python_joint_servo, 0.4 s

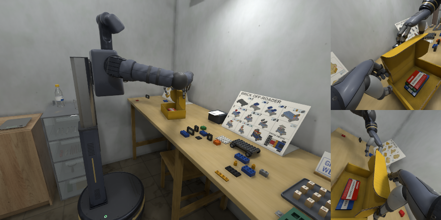R joints 78 36 -82 86 93 -41 -17, 622 -47 201, 12 21 -97, 48 84 24, 96, tips 15 -13 123, 21 105 124, 4 106 125, -12 107 122, -28 104 102. L joints 51 48 -51 91 86 -48 1, 604 165 169, -3 -42 -91, -85 49 -20, 26, tips 15 -26 124, 21 -66 125, 4 -68 125, -12 -68 122, -27 -69 110. Torso joints 805. Base. Camera -91 -1088 477, 44 84 -32, 89 -46 3
right.servo_j([1.355, 0.629, -1.428, 1.496, 1.630, -0.710, -0.302])
right.gripper.move(0.096)
right.move_thumb(0.015, -0.013, 0.123)
right.move_index(0.021, 0.105, 0.124)
right.move_middle(0.004, 0.106, 0.125)
right.move_ring(-0.012, 0.107, 0.122)
right.move_little(-0.028, 0.104, 0.102)
left.servo_j([0.888, 0.838, -0.894, 1.585, 1.504, -0.841, 0.020])
left.gripper.move(0.026)
left.move_thumb(0.015, -0.026, 0.124)
left.move_index(0.021, -0.066, 0.125)
left.move_middle(0.004, -0.068, 0.125)
left.move_ring(-0.012, -0.068, 0.122)
left.move_little(-0.027, -0.069, 0.110)
torso.move(0.805)
base.move(0.000, 0.000, 0.000)

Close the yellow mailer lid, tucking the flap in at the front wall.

right.servo_j([1.276, 0.677, -1.405, 1.601, 1.627, -0.614, -0.350])
right.move_thumb(0.015, -0.012, 0.124)
right.move_index(0.022, 0.105, 0.124)
right.move_middle(0.004, 0.107, 0.126)
right.move_little(-0.029, 0.104, 0.102)
left.servo_j([0.832, 0.879, -0.900, 1.684, 1.455, -0.796, 0.086])
left.gripper.move(0.027)
left.move_index(0.021, -0.067, 0.125)
left.move_middle(0.005, -0.067, 0.125)
left.move_little(-0.027, -0.070, 0.110)
